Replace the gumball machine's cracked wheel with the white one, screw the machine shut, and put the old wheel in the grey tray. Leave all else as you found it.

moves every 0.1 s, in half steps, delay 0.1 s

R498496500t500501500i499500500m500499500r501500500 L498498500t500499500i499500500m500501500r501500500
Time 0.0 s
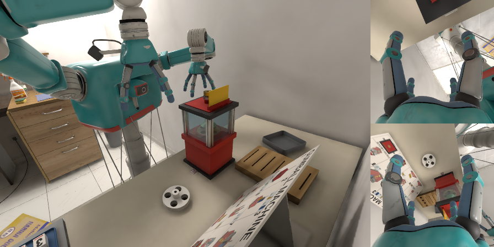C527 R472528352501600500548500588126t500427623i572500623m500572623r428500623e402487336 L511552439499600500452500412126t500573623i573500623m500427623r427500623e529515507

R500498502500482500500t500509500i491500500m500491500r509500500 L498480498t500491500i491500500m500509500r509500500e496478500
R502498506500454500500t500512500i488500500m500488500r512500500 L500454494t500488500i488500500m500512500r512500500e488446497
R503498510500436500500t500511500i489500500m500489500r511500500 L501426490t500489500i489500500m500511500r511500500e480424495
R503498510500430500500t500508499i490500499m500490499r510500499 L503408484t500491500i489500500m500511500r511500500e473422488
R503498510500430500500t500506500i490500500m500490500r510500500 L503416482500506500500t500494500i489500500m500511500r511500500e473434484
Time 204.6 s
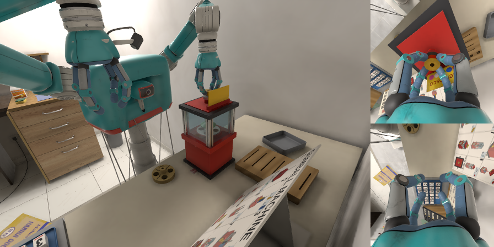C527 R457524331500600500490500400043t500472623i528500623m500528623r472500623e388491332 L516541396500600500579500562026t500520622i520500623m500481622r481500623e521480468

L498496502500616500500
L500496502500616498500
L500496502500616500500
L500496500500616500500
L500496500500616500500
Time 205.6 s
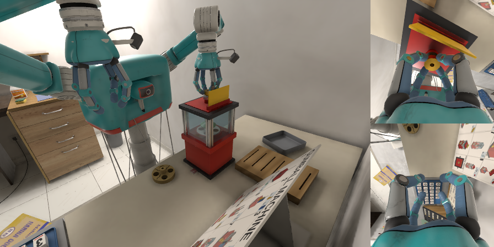C527 R457524331500600500490500400043t500472623i528500623m500528623r472500623e388491332 L516541396500600500519500402026t500520622i520500623m500481622r481500623e529491467

L500496500500616500500
L500496500500616500500
L500496500500616500500
L498496500500616500500
L498496500500616500500
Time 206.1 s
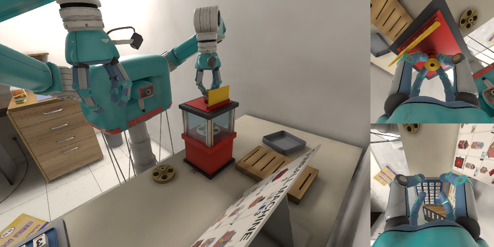C527 R457524331500600500490500400043t500472623i528500623m500528623r472500623e388491332 L516541396500600500417500445026t500520622i520500623m500481622r481500623e532497466

L498496500500616500500
L498496500500616500500t500487493i479500489m500519490r521500489e502510498
L498496500500618500500t500485492i477500487m500521488r523500487
L498496500500618500500t500489495i483500492m500515493r518500492
L498496500500616500500
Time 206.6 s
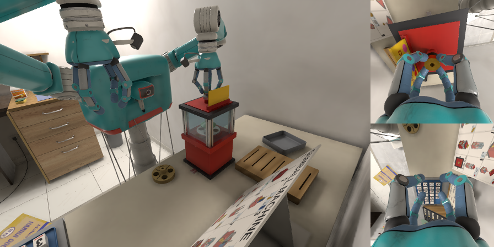C527 R457524331500600500490500400043t500472623i528500623m500528623r472500623e388491332 L516541396500600500412500547026t500520622i520500623m500481622r481500623e533501465

L498496500500616500500t500487494i480500490m500518491r520500490
L498498500500606500500t500489495i482500491m500515493r518500491
L498498500500564498500
L498496500500522498500
L498496500500504500500
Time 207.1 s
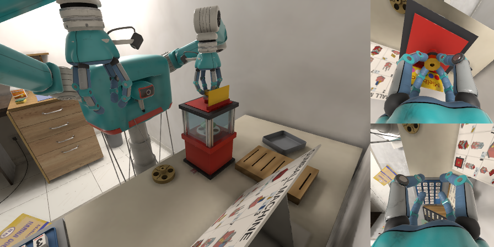C527 R457524331500600500490500400043t500472623i528500623m500528623r472500623e388491332 L516541396500600500474500597026t500520623i520500623m500481622r481500623e533503464

hold
Lt500488494i481500490m500517492r519500490
Lt500491496i485500493m500513494r515500493
Lt500497499i496500499m500504499r504500499
Lt500501500i501500500m500499500r499500500
Lt500502500i502500500m500498500r498500500
Lt500503500i503500500m500497500r497500500
Lm500497500
Lt500502500r498500500
Li502500500m500498500r497500500
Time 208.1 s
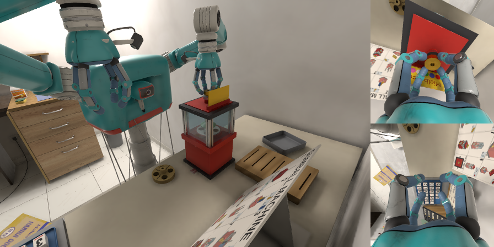C527 R457524331500600500490500400043t500472623i528500623m500528623r472500623e388491332 L516541395500600500474500597035t500525623i524500623m500476623r476500623e533503464

Lm500498500
Lt500501500i502500500
L498496502500490500500
L498486502500448500500
L498476502500406500500
L498476502500388500500m500499500
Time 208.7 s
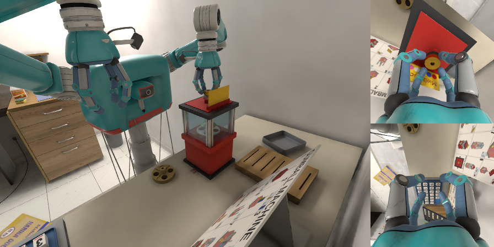C527 R457524331500600500490500400043t500472623i528500623m500528623r472500623e388491332 L516540396500600500451500587037t500526623i526500623m500475623r475500623e533503464

L498482502500384500500e492474507
L500490502498384500500e494474506
L500496502498384500500
L498498502500384500500
L498496502500384500500
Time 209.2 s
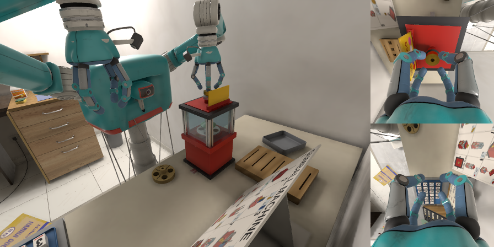C527 R457524331500600500490500400043t500472623i528500623m500528623r472500623e388491332 L516537396500600500401500488038t500526623i526500623m500474623r474500623e531496466

L498496500500384500500
L498498502500384500500
L498498502500384500500
L498496502500384498500
L498496502500384498500e488476505
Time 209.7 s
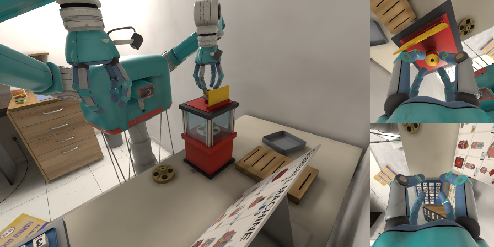C527 R457524331500600500490500400043t500472623i528500623m500528623r472500623e388491332 L516537396500600501464500407038t500526623i526500623m500474623r474500623e529492467

L498496500498384500500
L498496502498384500500
L498498502500384500500
L498498500500384500500
L498496500500384500500e484476503
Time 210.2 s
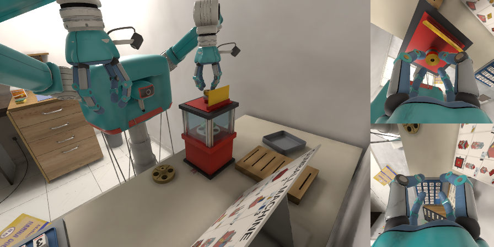C527 R457524331500600500490500400043t500472623i528500623m500528623r472500623e388491332 L516537396500600500565500424038t500526623i526500623m500474623r474500623e526486468

L498496502500384500500
L498496502500384500500
L498498502500384500500
L498498500500384500500
L498504500500384498500
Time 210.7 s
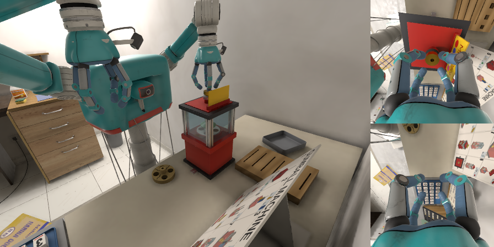C527 R457524331500600500490500400043t500472623i528500623m500528623r472500623e388491332 L516537396499600500598501521038t500526623i526500623m500474623r474500623e522480468

L498508502500384498500e476476500
L498516502498386500500e476478500
L498516502498396500500
L498510502500436500500
hold
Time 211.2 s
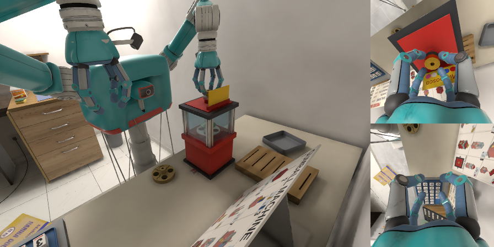C527 R457524331500600500490500400043t500472623i528500623m500528623r472500623e388491332 L516541396500600500546500589038t500526623i526500623m500474623r474500623e517476468

hold
L500498500500500500500t500499500i499500500r501500500
Lt500495500i494500500m500504500r505500500
L498498502
Lt500495500i494500500m500504500r506500500
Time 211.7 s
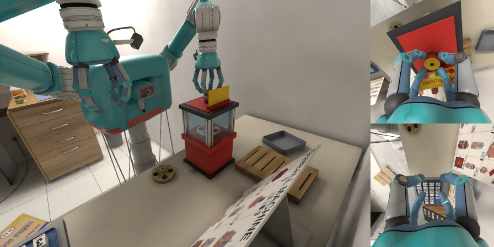C527 R457524331500600500490500400043t500472623i528500623m500528623r472500623e388491332 L516541396500600500542500591034t500523623i524500624m500475623r476500623e516475467

Lt500497500m500504500
Lt500497499i494500498m500504499r506500498
Lt500490495i484500492m500514494r516500492
Lt500484491i475500486m500522488r524500486
Lt500483491i474500485m500524487r526500485
L498496500500530500500
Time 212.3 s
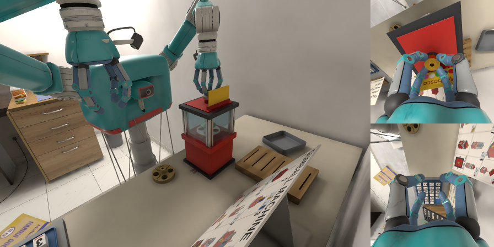C527 R457524331500600500490500400043t500472623i528500623m500528623r472500623e388491332 L516541396500600500542500591026t500520622i520500623m500480622r480500623e516475468

L498494500500576500500m500522488
L498494500500606500500r524500486
L498496500500614500500
L498496502500616500500
L498496502500616500500
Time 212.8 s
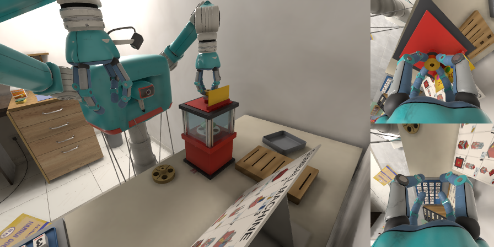C527 R457524331500600500490500400043t500472623i528500623m500528623r472500623e388491332 L516541396500600500594500534026t500519622i520500623m500480622r481500623e522481468

L498496502500616500500
L498496502500616500500
L498496502500616500500
L498496502500616500500
L498496502500616500500
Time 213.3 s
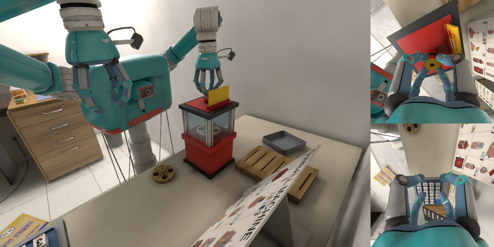C527 R457524331500600500490500400043t500472623i528500623m500528623r472500623e388491332 L516541396500600500574500433026t500519622i519500623m500480622r481500623e527488468

L498496502500616500500e510516497
L498496502500616500500
L498496502500616500500
L498496502500616500500
L498496502500616500500
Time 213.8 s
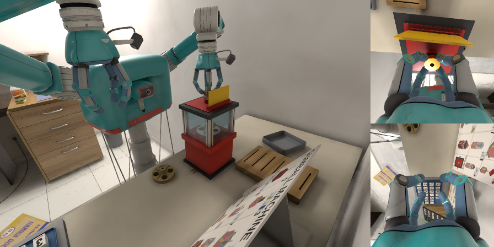C527 R457524331500600500490500400043t500472623i528500623m500528623r472500623e388491332 L516542396500600500476500403026t500519622i519500623m500480622r481500623e530493467

L500496502500616500500
L500496502500616500500
L500496502500616498500
L500496502500616498500
L500496500502616500500e502512496
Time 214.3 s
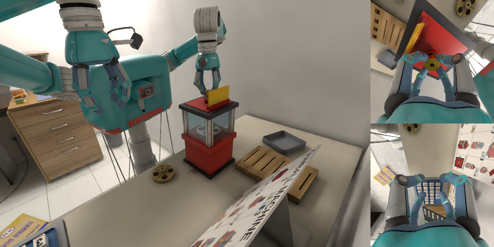C527 R457524331500600500490500400043t500472623i528500623m500528623r472500623e388491332 L516542396500600500403500474026t500519622i519500623m500480622r481500623e533498466

L500496500502616500500
L500496502500616500500
L500496500500616500500
L500496500500616500500
L498496500500616500500
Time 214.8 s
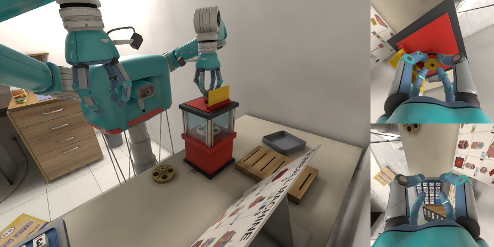C527 R457524331500600500490500400043t500472623i528500623m500528623r472500623e388491332 L516542396500600500431500573026t500519622i520500623m500480622r481500623e533502465

L498496500500586500500
L498496500500540500500
hold
hold
Lt500488494i482501490m500516492r518501491
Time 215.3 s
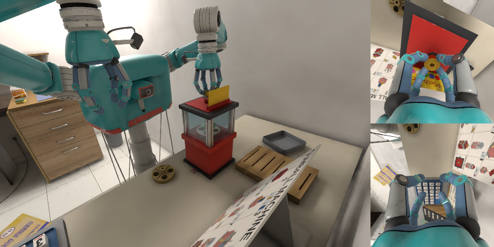C527 R457524331500600500490500400043t500472623i528500623m500528623r472500623e388491332 L516542396500600500474500597027t500520623i520500623m500480622r480500623e534504464

Lt500497499i494500498m500505498r505500498
Lt500501500i501500500m500499500r499500500
Lt500502500i502500500m500498500r498500500
Lt500503500i503500500m500497500r497500500
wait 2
Lt500501500i503500500r498500500
L498496502500490500500t500501500m500499501r498500500
L498486502500448500500t500502500m500498501
L498478502500406498500
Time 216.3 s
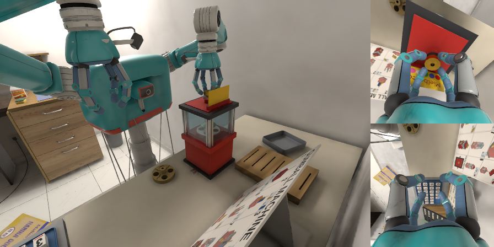C527 R457524331500600500490500400043t500472623i528500623m500528623r472500623e388491332 L516541396499600500467500594035t500524623i525500623m500476623r475500623e533503464

L498478502500388498500r499500500e490472505
L498484502498386500500e492472505
L500490502498384500500
L500496502498384500500
L500498502500384500500
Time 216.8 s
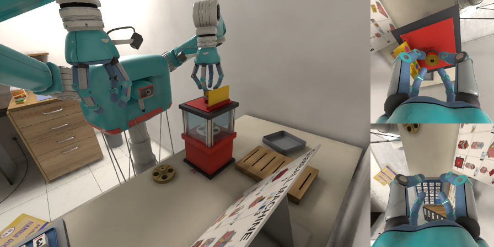C527 R457524331500600500490500400043t500472623i528500623m500528623r472500623e388491332 L516538396500600500405500530037t500526623i526500623m500475623r474500623e532497465

L498496500500384500500
L498496500500384500500
L498496502498384500500
L498498502498384500500e492478507
L498498502500384500500
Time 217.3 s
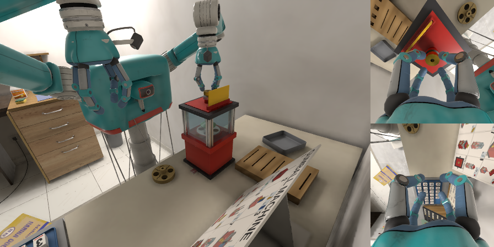C527 R457524331500600500490500400043t500472623i528500623m500528623r472500623e388491332 L516538396500600500428500430037t500526623i526500623m500475623r474500623e530493466

L498496500500384500500
L498496500500384500500
L498498502498384500500
L498498502498384500500
L498496502500384500500
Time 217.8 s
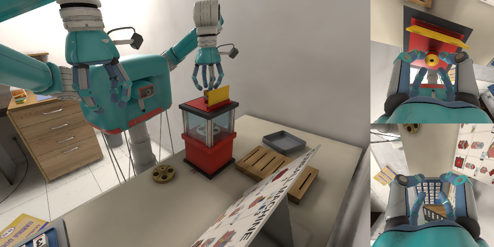C527 R457524331500600500490500400043t500472623i528500623m500528623r472500623e388491332 L516538396500600500527500404037t500526623i526500623m500475623r474500623e528488467

L498496502500384500500e482474501
L498498500500384500500
L498496502500384500500
L498496502500384500500
L498498500500384500500
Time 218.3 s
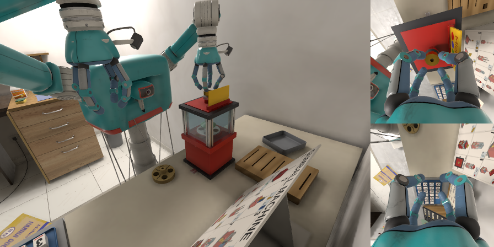C527 R457524331500600500490500400043t500472623i528500623m500528623r472500623e388491332 L516538396500600500598500478037t500526623i526500623m500475623r474500623e523482468

L498504500500384500500
L498508502500386500500
L498514502500386500500e476478498
L498518502500396500500
L498510500500436500500
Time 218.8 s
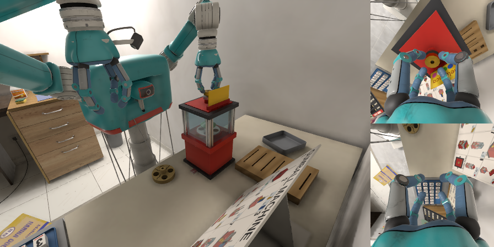C527 R457524331500600500490500400043t500472623i528500623m500528623r472500623e388491332 L516540396500600500559500581037t500526623i526500623m500475623r474500623e517476467

hold
L500498502498496500500
hold
L498496502
hold
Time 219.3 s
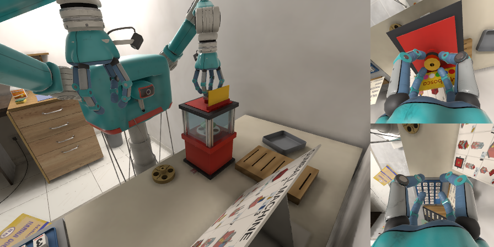C527 R457524331500600500490500400043t500472623i528500623m500528623r472500623e388491332 L516542396500600500542501591037t500526623i526500623m500475623r474500623e517475468

Li499500500m500501500r501500500
Lt500496500i495500500m500505500r505500500
hold
Lt500496500i495500500m500505500r505500500
Lt500497500i498500500m500502500r502500500
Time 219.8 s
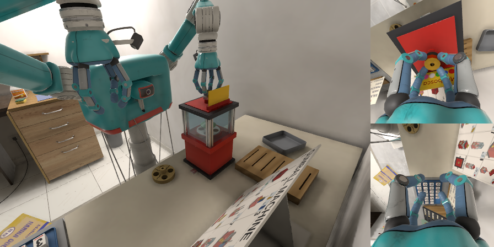C527 R457524331500600500490500400043t500472623i528500623m500528623r472500623e388491332 L516541396500600500542501591031t500522623i522500623m500478623r478500623e517475468

Lt500495498i491500497m500509497r508500497
Lt500488495i482500491m500518491r518500492
Lt500483491i474500485m500526485r525500486
hold
L498496502500530498500i476500486m500524486
L498496502500576498500
L498496502502606500500
L498496502502614500500
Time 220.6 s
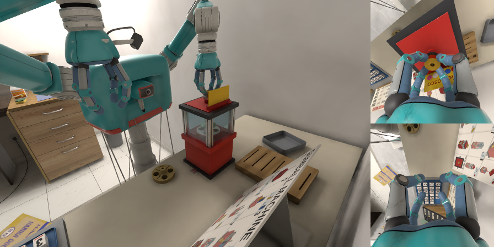C527 R457524331500600500490500400043t500472623i528500623m500528623r472500623e388491332 L516542396500600500572500570025t500520622i519500622m500481622r481500622e520478468

L498496502500616500500
L498496502500618500500
L498496502500616500500
L500496500500616500500
L500496500500616500500
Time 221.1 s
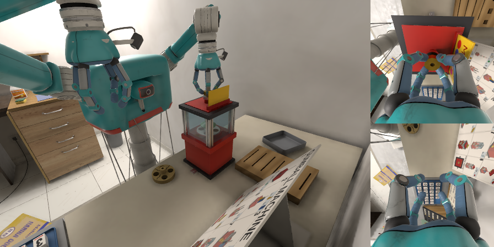C527 R457524331500600500490500400043t500472623i528500623m500528623r472500623e388491332 L516542396500600500596500470025t500520622i519500622m500481622r481500622e526485468

L498496500500616500500
L498496500500616500500
L498496500500616500500e510516499
L498496500500616500500
L498496500500616498500
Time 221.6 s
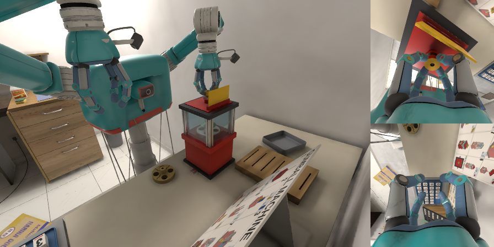C527 R457524331500600500490500400043t500472623i528500623m500528623r472500623e388491332 L516542396500600500520500402025t500520622i519500622m500481622r481500622e529490467

L498496500500616500500
L498496500500616500500
L498496500500616500500
L498496500500616500500
L498496500500616500500
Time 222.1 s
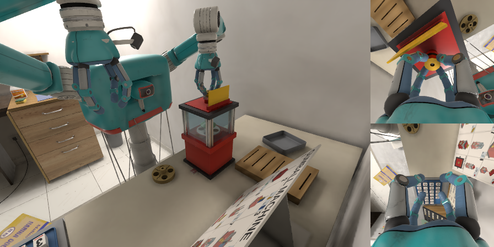C527 R457524331500600500490500400043t500472623i528500623m500528623r472500623e388491332 L516542396500600500423500436025t500520622i519500622m500481622r481500622e532496466

L498496500500616500500e504512498
L498496500500616500500
L498496500500616500500
L498496500500618500500
L498496500500616500500
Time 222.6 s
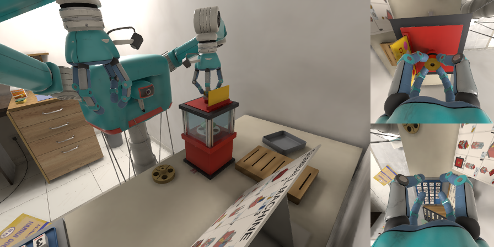C527 R457524331500600500490500400043t500472623i528500623m500528623r472500623e388491332 L516542396500600500407500537025t500520622i519500622m500481622r481500622e533500465

L498496502500616500500
L498496502500616498500
L498496502500586498500
L498496502500540500500
hold
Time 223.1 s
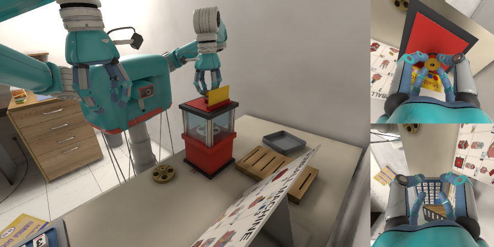C527 R457524331500600500490500400043t500472623i528500623m500528623r472500623e388491332 L516542396500600499473501596025t500520622i519500622m500481622r481500622e534503465

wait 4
L498494502
hold
hold
Lt500489495i483500492m500517492r517500492
Lt500497499i495500498m500505498r505500498
Lt500501500i501500500m500499500r499500500
Lt500502500i502500500m500498500r498500500
Lt500503500i503500500m500497500r497500500
hold
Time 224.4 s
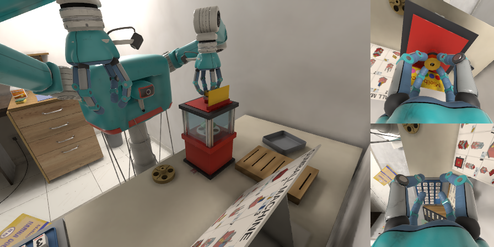C527 R457524331500600500490500400043t500472623i528500623m500528623r472500623e388491332 L516541396500600500474500597031t500523623i522500623m500478623r478500623e534503465

hold
Li502500500m500498500r498500500
L498496502500490500500t500501500i502500500m500498500r498500500
L498486502500448500500t500502500m500498500r498500500
L498478502500406500500m500498500
L498478502500388500500i501500500r499500500e490472505
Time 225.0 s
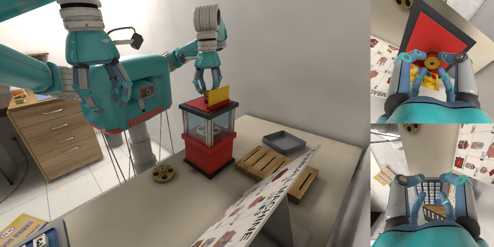C527 R457524331500600500490500400043t500472623i528500623m500528623r472500623e388491332 L516540396500600500450500587036t500525623i525500623m500476623r475500623e533502465

L498484502500384500500e490472505
L498490502500384500500
L498496500500384500500
L500498500500384500500
L500498502498384498500
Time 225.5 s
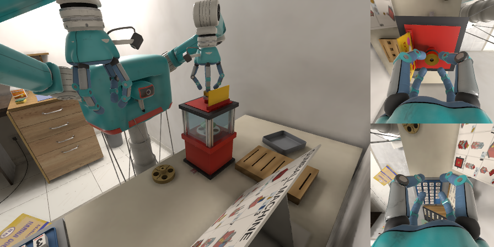C527 R457524331500600500490500400043t500472623i528500623m500528623r472500623e388491332 L516538396500600501401500488038t500526623i526500623m500474623r475500623e531496466

L498496502498384498500
L498496502500384500500
L498496500500384500500e490478505
L498498500498384500500
L496498502498384500500
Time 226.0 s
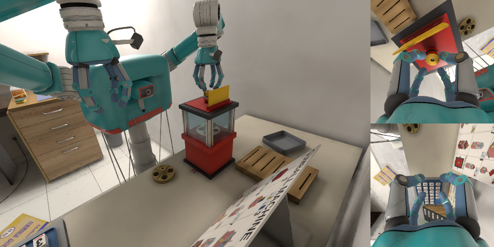C527 R457524331500600500490500400043t500472623i528500623m500528623r472500623e388491332 L516538396500600500464500407038t500526623i526500623m500474623r475500623e529490467

L498498502500384500500
L500496502500384500500
L498496502500384500500e484476505
L498496502500384500500
L498496500498384500500
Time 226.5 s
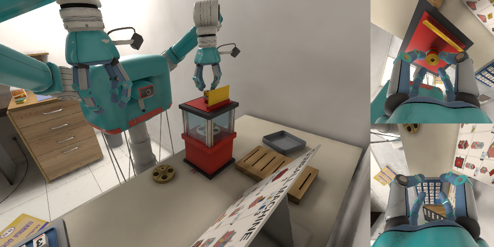C527 R457524331500600500490500400043t500472623i528500623m500528623r472500623e388491332 L516538396500600500565500424038t500526623i526500623m500474623r475500623e526485468

L498496500498384500500
L498498502500386500500
L498498502500384500500
L498498500500384500500
L498502502500384500500e476474500
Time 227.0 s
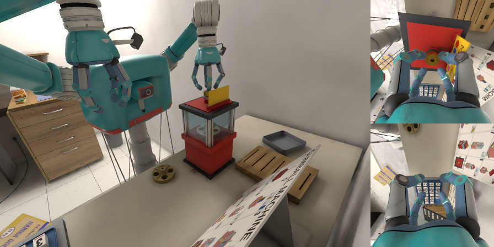C527 R457524331500600500490500400043t500472623i528500623m500528623r472500623e388491332 L516538396500600500598500521038t500526623i526500623m500474623r475500623e521480468

L498508502500384500500
L498514500500384500500
L498518500500396500500
L498510502500438500500
L498502502500478500500
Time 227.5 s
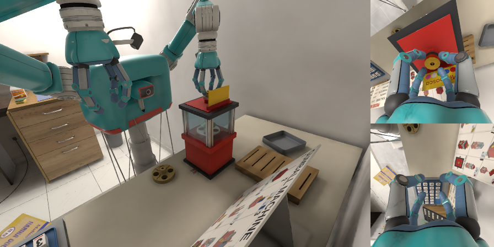C527 R457524331500600500490500400043t500472623i528500623m500528623r472500623e388491332 L516541396500600500546500589038t500526623i526500623m500474623r475500623e517475468

hold
hold
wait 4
Lt500496500i495500500m500505500r504500500
hold
Lm500505500r504500500
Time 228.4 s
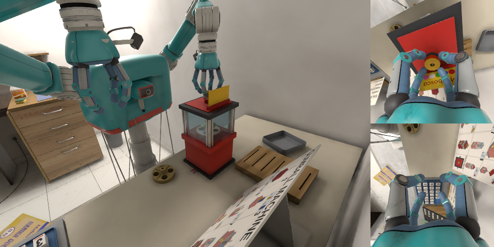C527 R457524331500600500490500400043t500472623i528500623m500528623r472500623e388491332 L516542396500600500542500591035t500524623i524500623m500476623r476500623e516475467

Lt500496500i496500500m500504500r505500500
Lt500498499i496500498m500504498r504500498
Lt500493497i489500495m500512495r511500495
Lt500489495i482500491m500519491r518500491
Lt500489495m500518491
L498498502500510500500
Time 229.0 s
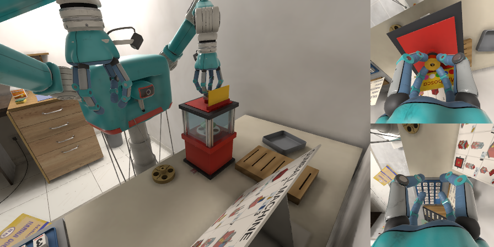C527 R457524331500600500490500400043t500472623i528500623m500528623r472500623e388491332 L516542396500600500542500591026t500520622i519500622m500480623r480500622e516475467

L498498502500548500500i484500492
L498496502500586500500
L498496502500604500500
L498498502500608500500i483500492m500518491r517500492
L498498500500608500500
